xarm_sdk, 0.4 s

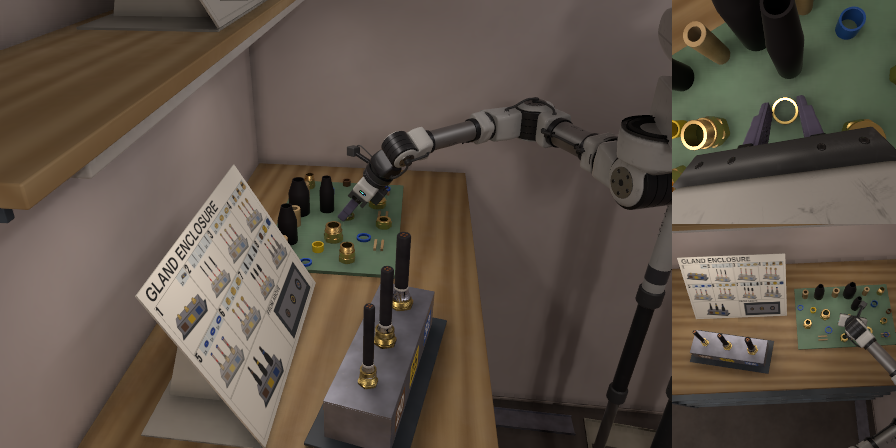R 855 -113 25, 57 -8 -82, -14 -99 0, 36. Base. Camera 563 1127 708, 22 -84 -49, -97 -24 -1
arm.set_servo_cartesian([855.1, -112.5, 25.3, -179.9, -34.9, -8.4])
arm.set_gripper_position(276)
base.move(0.0, 0.0, 0.0)

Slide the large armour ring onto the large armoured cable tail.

arm.set_servo_cartesian([851.0, -96.4, 58.7, -179.9, -34.9, -8.1])
arm.set_gripper_position(199)
